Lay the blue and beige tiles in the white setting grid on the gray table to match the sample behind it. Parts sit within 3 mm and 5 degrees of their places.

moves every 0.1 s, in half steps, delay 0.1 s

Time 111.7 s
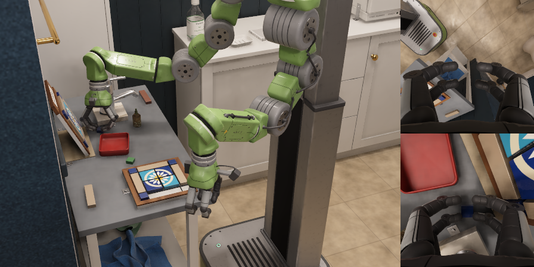C533 R408759659498596471400500507017t518483630i518515630m482517630r482482630e486705678 L501727516500600500468500405030t518523630i518477630m482477631r482523630e547692571

Rt500503499i500495498m500493497r500507497
Rt500503499m500492497r500508497
R501490504t500503499i500496499m500491497
R505478506500496500500t500502499i500497498m500490496r500509496
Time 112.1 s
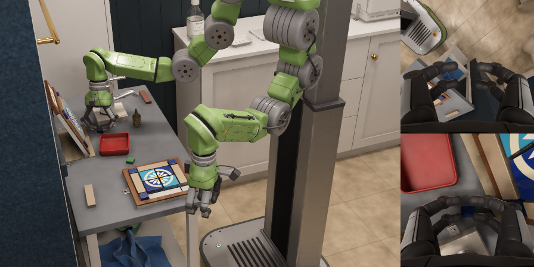C533 R408759659498596471400500507009t518485629i518511628m482517630r482483630e486705678 L501727516500600500468500405030t518523630i518477630m482477631r482523630e547692571

R517466492500480500500t500502499i500497498m500490495r500510495
R533462474500458500500t500499502i500506503m500499500r500503500
R548460458500436500500
R558464444500420500500m500498500r500504500
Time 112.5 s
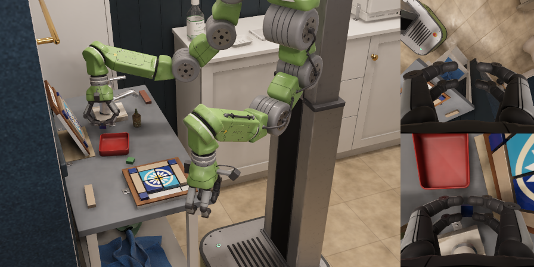C533 R412752656504596471401499485008t518486629i518510628m482516631r482483631e486704678 L501727516500600500468500405030t518523630i518477630m482477631r482523630e547692571

R563470435500414500500t500499501m500498499r500504499
R564474431500412500500
R566480432501410498500m500497498r500504498
R566484430501410498500m500496498
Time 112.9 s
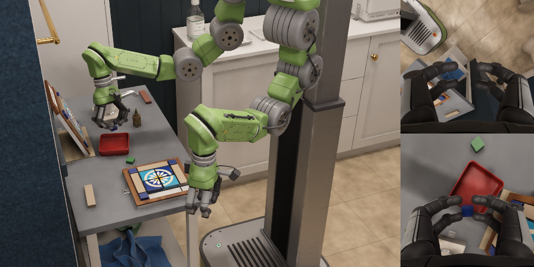C533 R426746643519596479429499430014t518485631i518515630m482517632r482483632e488701672 L501727516500600500468500405030t518523630i518477630m482477631r482523630e547692571

R566488430501412498500
R566490430498412499500r500504497
R564492429498412499500m500495497r500505497
R564494429500412500500
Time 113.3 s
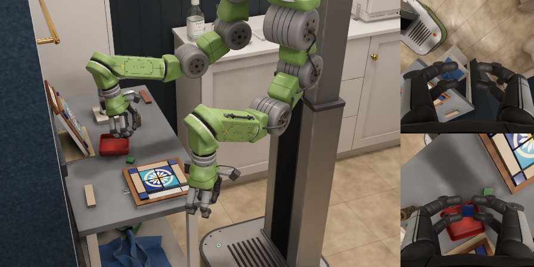C533 R440744628528596496487499401014t518485631i518515630m482517632r482483631e491694664 L501727516500600500468500405030t518523630i518477630m482477631r482523630e547692571

R566498430500414500500r500505497
R567500428500414500500m500494497
R567502428501414498500r500506497
R567504428501414498500m500493497r500506497
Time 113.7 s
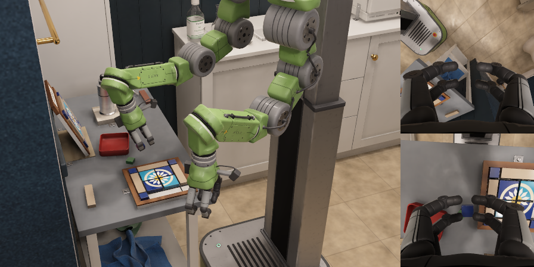C533 R454743613524596514550500413014t518485631i518515630m482517631r482483631e496688656 L501727516500600500468500405030t518523630i518477630m482477631r482523630e547692571

R566506430500414500500
R566508430498414499500
R568510430498414499500m500492496
R568512430498416499500r500507496
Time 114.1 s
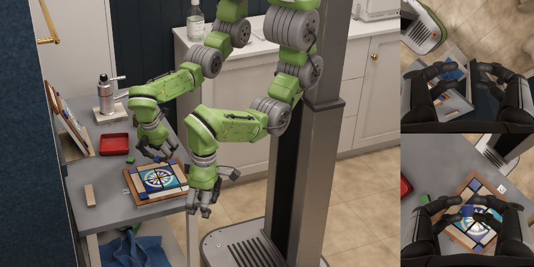C533 R468745597511596527592500461014t518485631i518515630m482517631r482483631e502686646 L501727516500600500468500405030t518523630i518477630m482477631r482523630e547692571

R568514430498416499500
R566514432498418499500m500491496
R559514442498436499500r500508496
R543512458498458499500
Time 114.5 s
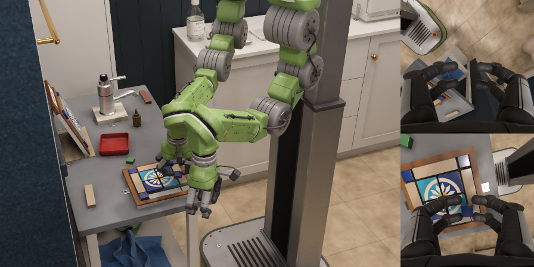C533 R482749582494596529598500521014t518485631i518515630m482517631r482483631e510685638 L501727516500600500468500405030t518523630i518477630m482477631r482523630e547692571

R523506479498478499500
Rm500490495r500509496
hold
hold
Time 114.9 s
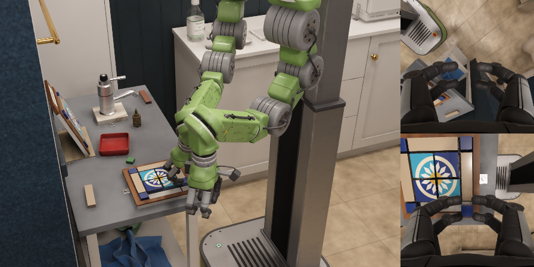C533 R486750578490596527594500535014t518485631i518515630m482517631r482483631e513686635 L501727516500600500468500405030t518523630i518477630m482477631r482523630e547692571

Rr500510495
Rm500489495
hold
R501500504r500511495
Rm500489494
Rr500511494
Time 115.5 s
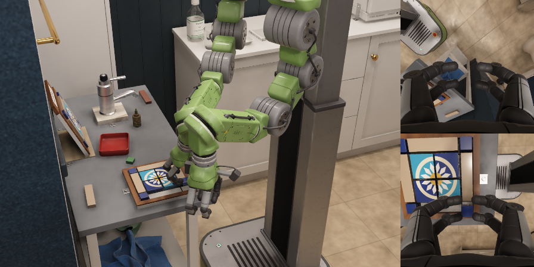C533 R486750578490596527594500535014t518485631i518515630m482517631r482483631e513686636 L501727516500600500468500405030t518523630i518477630m482477631r482523630e547692571

Rm500488494
Rr500512494
R502504501
R502518501m500488493r500512493
R502524501m500487493r500513493
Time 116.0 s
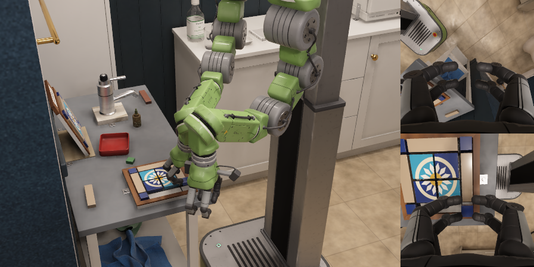C533 R486750578490596527594500535014t518485631i518515630m482517631r482483631e513686635 L501727516500600500468500405030t518523630i518477630m482477631r482523630e547692571

R501520502
R499512502
R499508502
R502504501m500486492r500514492
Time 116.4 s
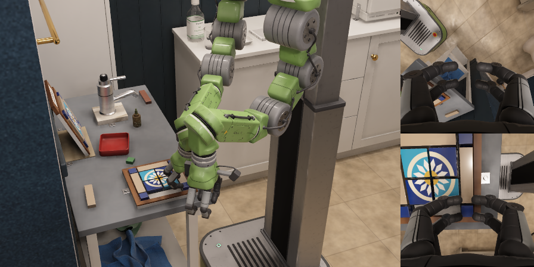C533 R486755578490596527594500535014t518485631i518515630m482517631r482483631e512688635 L501727516500600500468500405030t518523630i518477630m482477631r482523630e547692571

hold
R501500502
Rr500515492
hold
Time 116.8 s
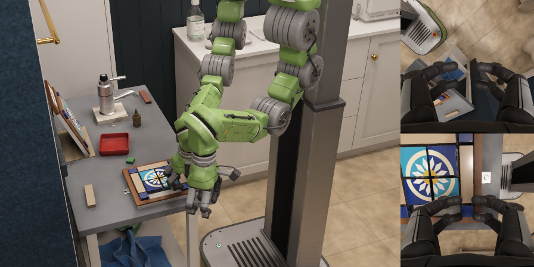C533 R486756578490596527594500535014t518485631i518515630m482517631r482483631e512688635 L501727516500600500468500405030t518523630i518477630m482477631r482523630e547692571

Rt500494500i500506500m500491493r500509493
R501500502t500488501i500512500m500498493r500502493
Rt500485500i500515500m500505494r500496494
Rm500507496r500494496
Rm500509499r500491499
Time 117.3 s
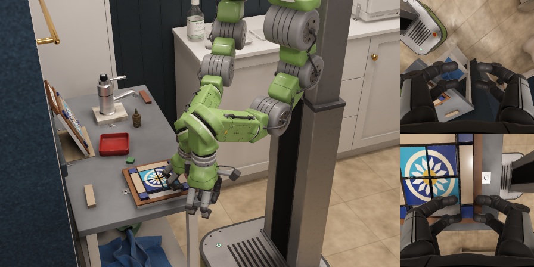C533 R486756578490596527594500535034t518474631i518524631m482518627r482482627e512688635 L501727516500600500468500405030t518523630i518477630m482477631r482523630e547692571

R501500502m500510504r500490504
Rm500508505r500492505
R501492502r500494504
R499476502
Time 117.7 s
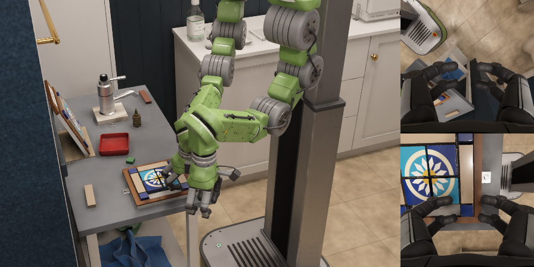C533 R486756578490596527594500535046t518469631i518531631m482528629r482472629e512689635 L501727516500600500468500405030t518523630i518477630m482477631r482523630e547692571

R500460506
R496444513500502500500
R491436533496508499500
R481430559490516497500
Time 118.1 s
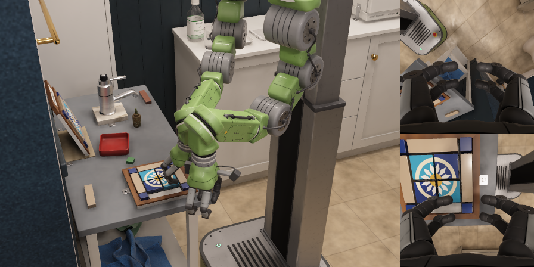C533 R485748579490596527594500534046t518469631i518531631m482530631r482469630e513686637 L501727516500600501468500405030t518523630i518477630m482477631r482523630e547692571

R472436583485524496500
R465448598481528494500
R464464604480532496500
R463474606478536498500
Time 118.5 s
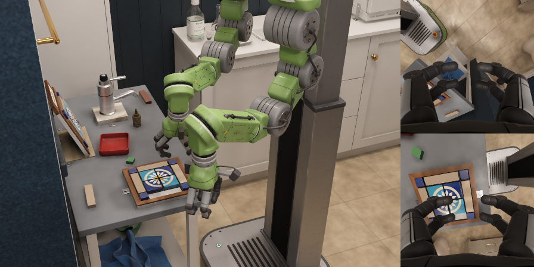C533 R480735594496599516598501519046t518469631i518531631m482531631r482469630e513684654 L501727516500600501468501405030t518523630i518477630m482477631r482523630e547692571

R468486595480534498500
R476498574485526500500
R485504546492516500500 L489502509500506500500
R494504519 L464510525498514499500e492502506
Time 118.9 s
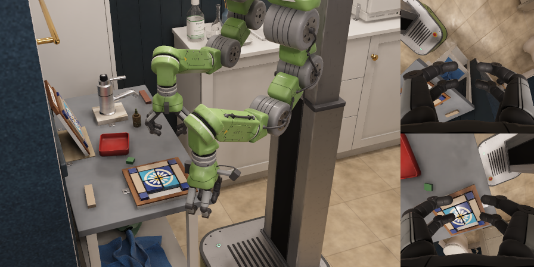C533 R473732613500600501600500496046t518469631i518531631m482531631r482469630e518688671 L501727516500600500468500405030t518523630i518477630m482477631r482523630e547692571

R498502506500502500500 L438518542498520501500e486500511
R501500502 L417524557498526501500e478500510
L406526566497530503500e471506508
Re500500500 L401526567497532503500e463514506
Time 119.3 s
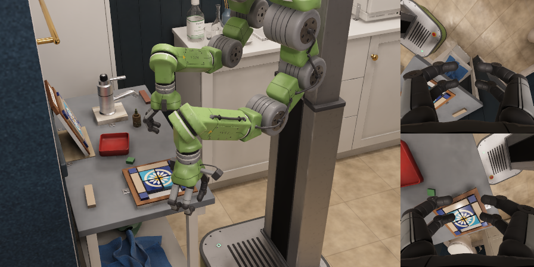C533 R472732615500600500600500493046t518469631i518531631m482531631r482469630e519689673 L488731524500600499455500411030t518523630i518477630m482477631r482523630e543692573

L401526567497532503500
L403526568499532504500
L403524568499532504500
L401526567499532504500
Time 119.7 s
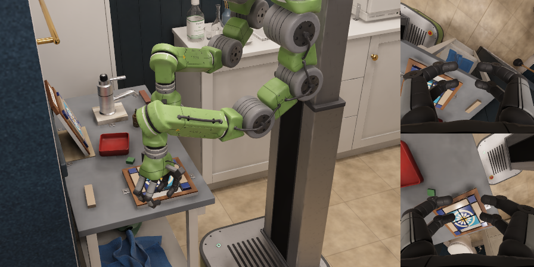C533 R472732615500600500600500493046t518469631i518531631m482531631r482469630e519689673 L467737538499600498435498424030t518523630i518477630m482477631r482523630e534694573

L401526567498532506500
L404526566498532506500
L404524566498532506500
L401524567498532506500
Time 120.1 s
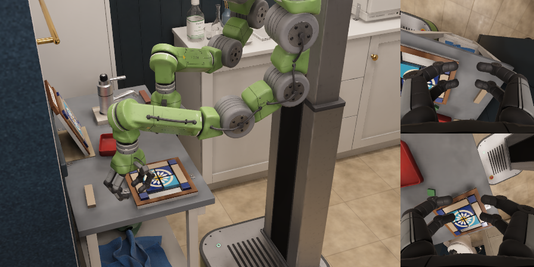C533 R472732615500600500600500493046t518469631i518531631m482531631r482469630e519689673 L446743552497600497419496441030t518523630i518477630m482477631r482523630e521694575

L401526567498532506500
L402526565498532506500
L415524556500528506500
L435520544501522504500
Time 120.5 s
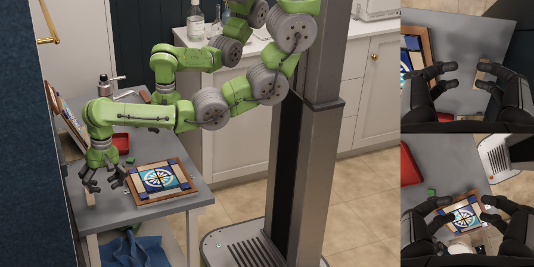C533 R472732615500600500600500493046t518469631i518531631m482531631r482469630e519689673 L424749566494600497408494462030t518523630i518477630m482477631r482523630e504689579

L461514526501514504500
L485504510
hold
L502496499499500502500
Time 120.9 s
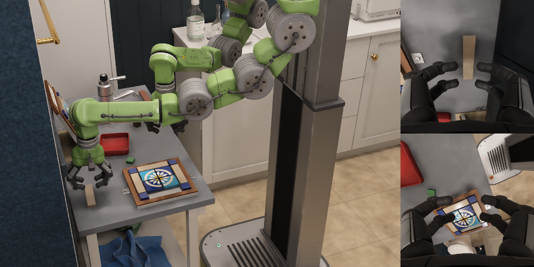C533 R472732615500600500600500493046t518469631i518531631m482531631r482469630e519689673 L414753572492600498404492473030t518523630i518477630m482477631r482523630e496684581

hold
hold
hold
R502500499 L499498498
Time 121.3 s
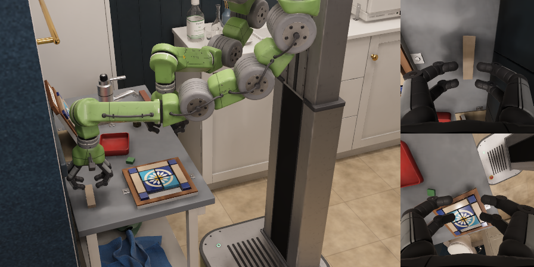C533 R472732615500600500600500493046t518469631i518531631m482531631r482469630e519689673 L414753572492600498404492473030t518523630i518477630m482477631r482523630e496684581

R502500499
hold
hold
L502522501
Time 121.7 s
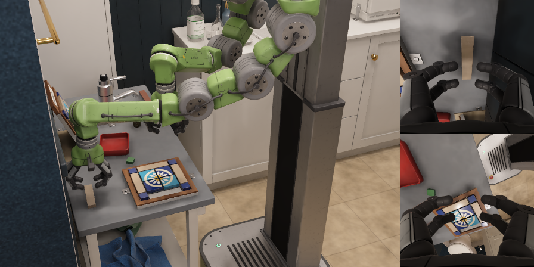C533 R472732615500600500600500493046t518469631i518531631m482531631r482469630e519689673 L414753572492600498404491473030t518523630i518477630m482477631r482523630e496684580

L500540500
L500538500
L498520499
L502510501
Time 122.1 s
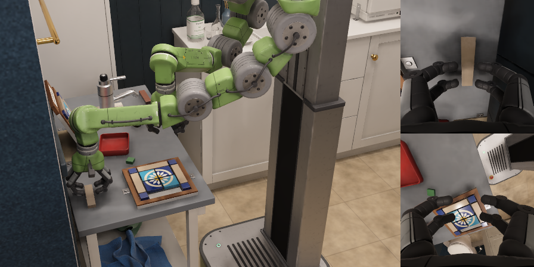C533 R472732615500600500600500493046t518469631i518531631m482531631r482469630e519689673 L413759572492600498404492473030t518523630i518477630m482477631r482523630e495684580

hold
hold
hold
hold
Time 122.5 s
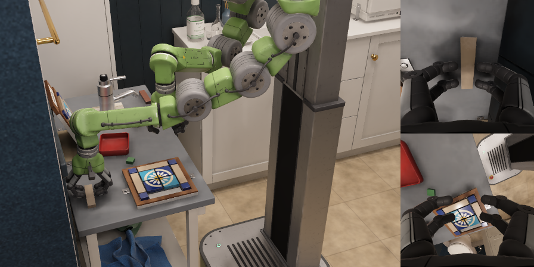C533 R472732615500600500600500493046t518469631i518531631m482531631r482469630e519689673 L413760572492600498404491473030t518523630i518477630m482477631r482523630e494684580

hold
L502500501t500495500i500505500m500505500r500495500
hold
L502500501i500505500m500505500
Lt500497500i500505500m500505500r500495500
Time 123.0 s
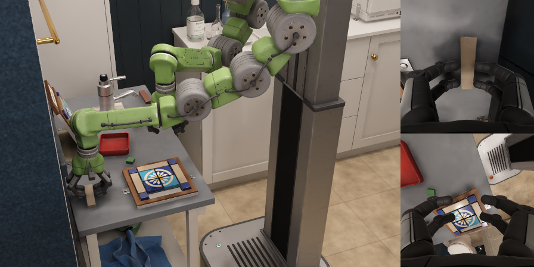C533 R472732615500600500600500493046t518469631i518531631m482531631r482469630e519689673 L413761572492600498404491473022t518519630i518481630m482481631r482519630e494684580

Lt500503500i500502500m500502500r500498500
Lt500499499i500505498m500505498r500495498
Lt500499498m500505497r500495497
hold
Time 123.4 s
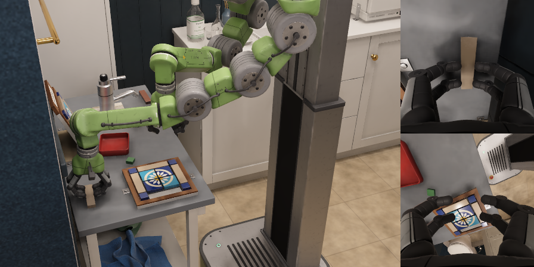C533 R472732615500600500600500493046t518469631i518531631m482531631r482469630e519689673 L413760572492600498404491473020t518519630i518483630m482483631r482518631e494684580

hold
L502496501
L504486501
L506474500i500504498r500495498
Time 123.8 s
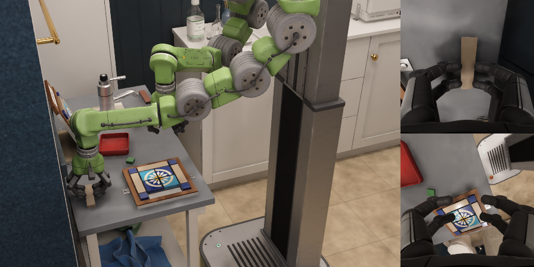C533 R472732615500600500600500493046t518469631i518531631m482531631r482469630e519689673 L413760572492600498404492473019t518518630i518483630m482483630r482518630e494684580

L521460500500504500500t500498499m500505497r500494497
L542452500500512500500t500497499i500505497m500506497r500493497
L571456498500532500500i500506497m500507497r500492496
L594466498500552500500t500496498i500507497r500491496
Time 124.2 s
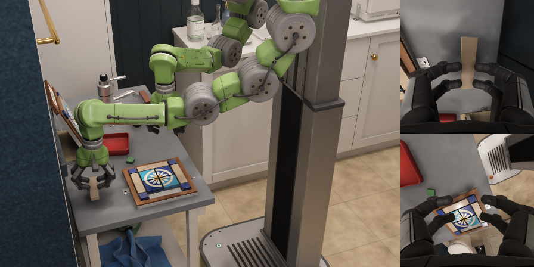C533 R472732615500600500600500493046t518469631i518531631m482531631r482469630e519689673 L419752572491600498403491479019t518519630i518484630m482483630r482518630e500687581

L603478497501564498500i500508496m500508496r500490495
L601486496501570498500t500495497m500509496r500489495
L599494497501572498500t500494497i500509495m500510495r500488494
L599500497501574498500i500510495m500511495r500487493
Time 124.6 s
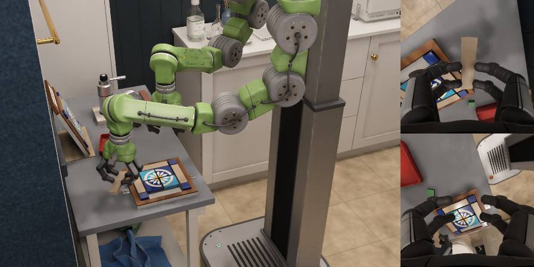C533 R472732615500600500600500493046t518469631i518531631m482531631r482469630e519689673 L440748571491600502404490526019t518518630i518484630m482483630r482518630e519695581

L597502497499576498500t500493496
L595504496499576498500i500512494m500512494r500486492
L594508498501576498500t500492496m500513494r500485492
L592512498501572498500t500492495i500513493m500514493r500484491
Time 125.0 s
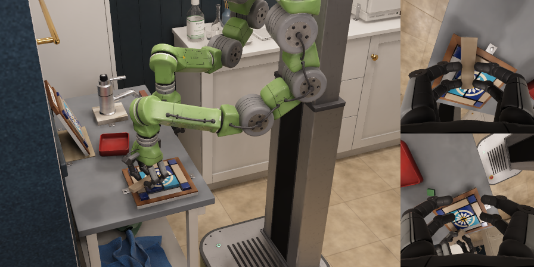C533 R472732615500600500600500493046t518469631i518531631m482531631r482469630e519689673 L460748571494600506431491572019t518518630i518484630m482483630r482518630e537698582

L573516498501560498500t500491495i500514492m500515492
L550516500501544498500i500515492r500483490
L527510501501524498500t500490494m500516491r500482489
Li500516491m500517491r500481489
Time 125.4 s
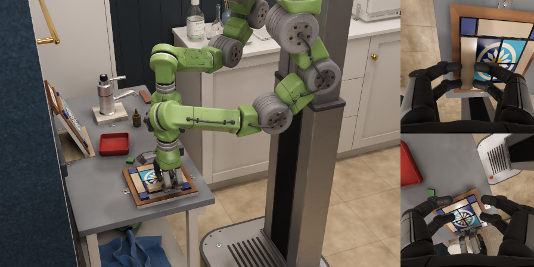C533 R472732615500600500600500493046t518469631i518531631m482531631r482469630e519689673 L474751571497600508464491593019t518518630i518484630m482483630r482518630e550698584

hold
Lt500489494i500518490m500518490r500480488
hold
Lt500489493
L504500501i500517490
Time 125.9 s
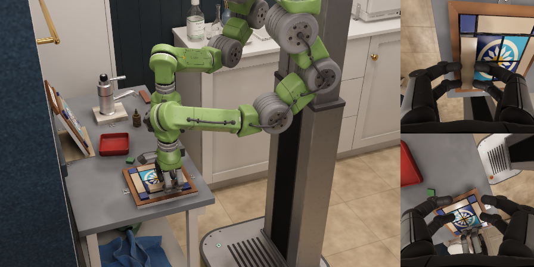C533 R472732615500600500600500493046t518469631i518531631m482531631r482469630e519689673 L474751571497600508466491593019t518518630i518484630m482483630r482518630e550698584

L503500503
Lm500517490
hold
hold
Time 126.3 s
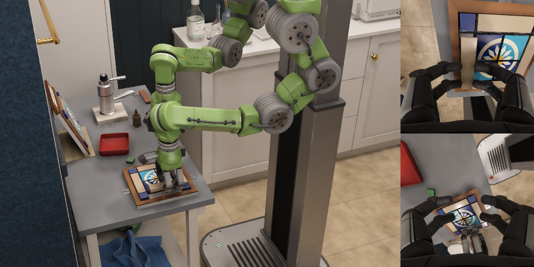C533 R472732615500600500600500493046t518469631i518531631m482531631r482469630e519689673 L475752571498600508465491593019t518518630i518484630m482483630r482518630e551698584

L498504499499498502500
L497512497
L499516498
L500516500
L502512501
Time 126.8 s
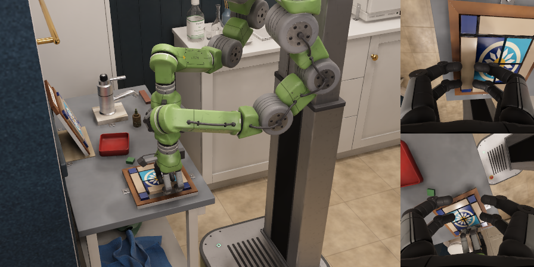C533 R472732615500600500600500493046t518469631i518531631m482531631r482469630e519689673 L474754570497600508465491593019t518518630i518484630m482483630r482518630e550699584

L502510501
L502508501
L502504501
L500500500
